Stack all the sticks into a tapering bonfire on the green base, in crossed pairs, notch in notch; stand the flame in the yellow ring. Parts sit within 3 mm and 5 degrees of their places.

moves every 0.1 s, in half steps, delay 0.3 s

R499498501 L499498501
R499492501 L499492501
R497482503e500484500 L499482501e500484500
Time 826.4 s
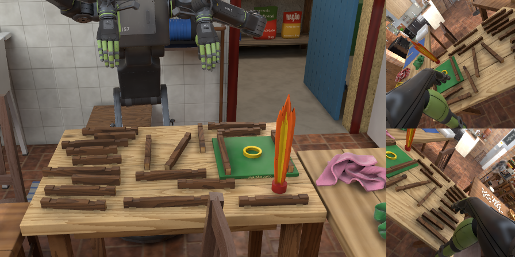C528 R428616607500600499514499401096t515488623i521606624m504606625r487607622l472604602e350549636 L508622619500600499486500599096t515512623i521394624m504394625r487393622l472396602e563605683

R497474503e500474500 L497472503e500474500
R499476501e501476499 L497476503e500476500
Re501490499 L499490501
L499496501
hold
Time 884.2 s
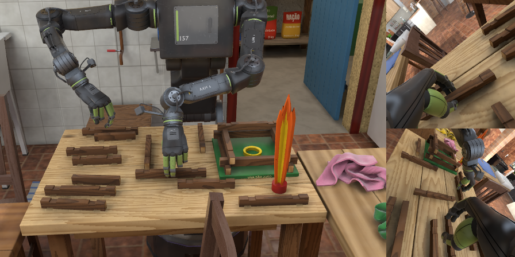C528 R421655559500600500589500455030t515525624i524569625m507570625r490540566l479539559e369588634 L480677519499600501493499600014t515467624i524438625m506437625r490460564l479461558e546619581

L577426513m499508497r500500497e580468489
L594444515t502484495r500500497l500500498e593478498
L603458514l500500498e598484507
L609470517r500499497l500500498e600490517
L610476518e596490524
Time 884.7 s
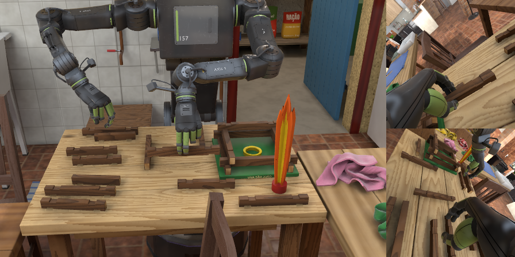C528 R421655559500600500589500455030t515525624i524569625m507570625r490540566l479539559e369588634 L493657521499600500493500600013t515467624i524439625m507438625r490460560l479460554e561610576

L610484515e597490533
L610490515r500499499l500499499e593492540
L611496517e590490546
L609502517
L596512516501502501500r499499499l500499499
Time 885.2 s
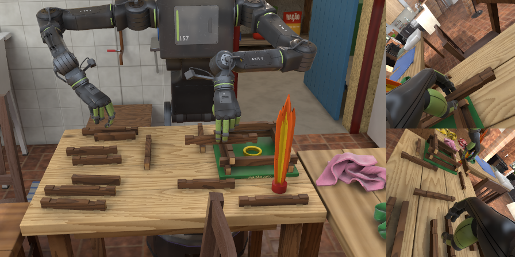C528 R421655559500600500589500455030t515525624i524569625m507570625r490540566l479539559e369588634 L522650525499600500493500600013t515467624i524439625m506438625r490459557l479460552e588606582

L577520513
L549528509501502499500
L523530504
L509518502
hold
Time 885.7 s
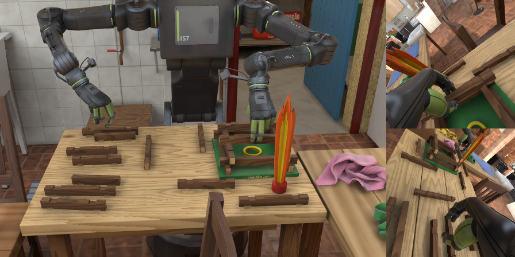C528 R421655560500600500589500455030t515525624i524569625m507570625r490540566l479539559e369588634 L547653528499600500494500600013t515467624i524439625m506438625r490458556l478458551e609605596

hold
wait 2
L501498501
L501506499
L501512496499498499500
L500514497
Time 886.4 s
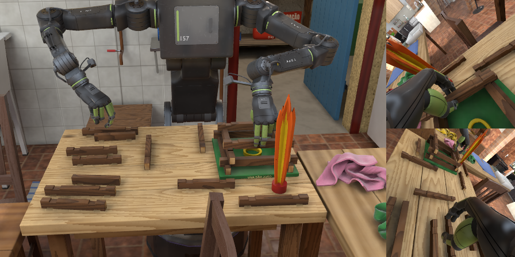C528 R421655560500600500589500455030t515525624i524569625m507570625r490540566l479539559e369588634 L549657529500600500495500600013t515467624i524439625m506438625r490458556l478458551e611607598

L500512500
L503512503
L502510504
hold
hold
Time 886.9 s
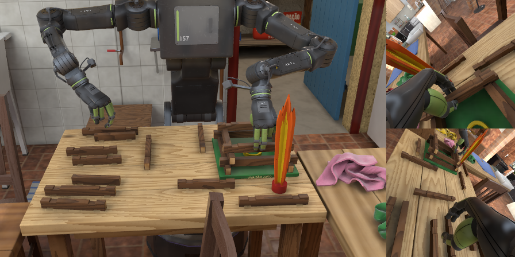C528 R421655559500600500589500455030t515525624i524569625m507570625r490540566l479539559e369588634 L548660528500600500494500600013t515467624i524439625m506438625r490458556l478458551e610608597

L501502501t501488496i499506498m500505498r500499500
Lt500496499i500502499m500502499
Lt500501500i500499500m500499500r500501500
Lt500503500i500497500m500497500r500501500
Lt500505500i500495500m500495500
R501496501 L501494501t500508500i500492500m500492500r500500503l500501504
R501488499500506500500 L501474501t500506500i500495500m500495500r500501504l500501503
